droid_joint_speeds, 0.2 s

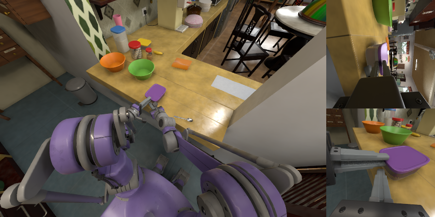R joints -49 20 139 23 23 145, 319 336 18, 42 80 -44, 89 -46 0, 0. L joints 47 1 156 84 46 4, 327 350 54, 97 1 -25, 25 0 97, 10. Torso joints 208. Camera 18 37 639, 44 29 -85, 55 -84 0

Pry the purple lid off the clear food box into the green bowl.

[-0.01, 0.05, -0.05, -0.02, -0.01, 0.02, 1.00, 0.02, -0.01, 0.00, 0.00, 0.02, -0.01, 1.00, 0.000]
